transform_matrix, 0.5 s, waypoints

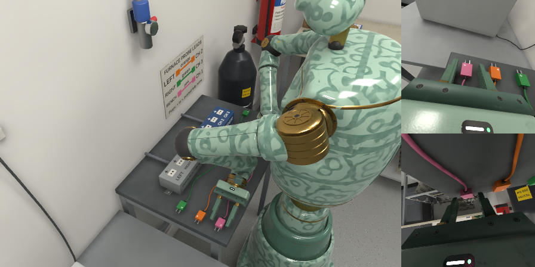R 223 -307 804, -1 -74 -67, 100 -1 0, 46. L 230 264 803, 1 89 -45, 100 -1 0, 46. Base. Camera 14 775 1708, 35 -64 -68, -88 -47 -2
right matrix: 0.007 1.000 -0.011 0.223 0.674 -0.012 -0.739 -0.307 -0.739 -0.002 -0.674 0.804; gripper: 0.046
left matrix: 0.007 1.000 0.006 0.230 0.450 -0.008 0.893 0.264 0.893 -0.004 -0.450 0.803; gripper: 0.046
base: 0.000 0.000 0.000

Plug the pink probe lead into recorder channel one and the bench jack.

right matrix: 0.008 1.000 -0.008 0.224 0.676 -0.011 -0.736 -0.307 -0.736 0.000 -0.676 0.797
left matrix: 0.004 1.000 0.009 0.229 0.453 -0.010 0.891 0.263 0.891 0.001 -0.453 0.796
